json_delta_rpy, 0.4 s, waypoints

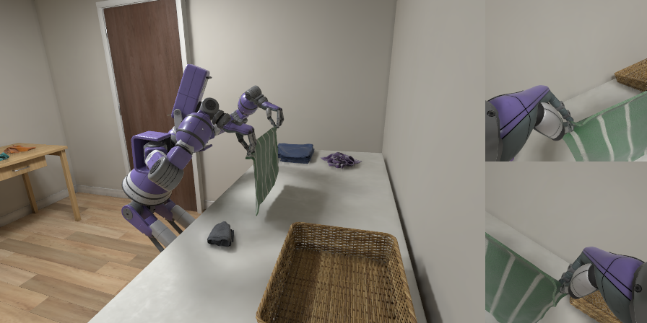R 527 -184 1092, 21 12 -97, 97 5 22, 0, tips 16 44 124, 23 55 127, 6 44 122, -13 47 121. L 528 227 1110, 20 -27 -94, -98 2 -21, 0, tips 18 -42 123, 23 -56 127, 3 -49 123, -13 -48 122. Base. Camera 893 -1225 1393, -34 89 -30, 94 34 -5

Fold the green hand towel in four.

{"right": {"position": {"x": -33.0, "y": -2.7, "z": -15.6}, "rotation": {"roll": -0.6, "pitch": 3.8, "yaw": 0.1}, "thumb": {"thumb_x": 5.0, "thumb_y": 38.0, "thumb_z": -23.1}, "index": {"index_x": -4.5, "index_y": -29.6, "index_z": -14.6}, "middle": {"middle_x": -1.6, "middle_y": -4.5, "middle_z": -3.3}, "ring": {"ring_x": 0.0, "ring_y": 0.3, "ring_z": -0.1}}, "left": {"position": {"x": -33.1, "y": 2.9, "z": -13.1}, "rotation": {"roll": 0.5, "pitch": 3.6, "yaw": -1.3}, "thumb": {"thumb_x": 2.7, "thumb_y": -34.1, "thumb_z": -19.9}, "index": {"index_x": -4.4, "index_y": 27.1, "index_z": -13.3}, "middle": {"middle_x": 2.2, "middle_y": 7.5, "middle_z": -4.1}, "ring": {"ring_x": 0.0, "ring_y": 0.1, "ring_z": 0.0}}, "base": {"forward": 0.0, "left": 0.1, "turn_left": 0.0}}
